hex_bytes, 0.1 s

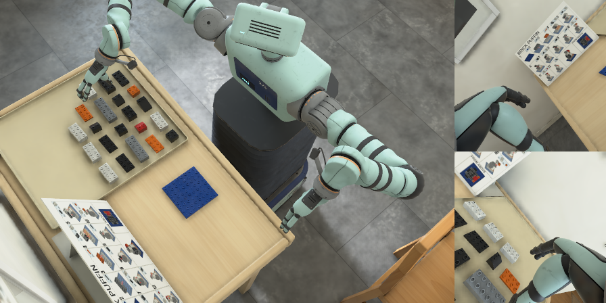R -317 1330 869, -6 100 0, -75 -5 -66, 81, tips 13 -10 103, 18 89 104, 3 90 105. L 260 1175 418, 0 100 0, 72 0 69, 81, tips 13 10 103, 18 -89 104, 3 -90 105. Base. Camera 2324, 6 89 45, 100 -7 0

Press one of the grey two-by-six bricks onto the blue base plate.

8097F080F80A81783A000800800800800800800800800800800800800800800800000800800800800800800800800800800800800
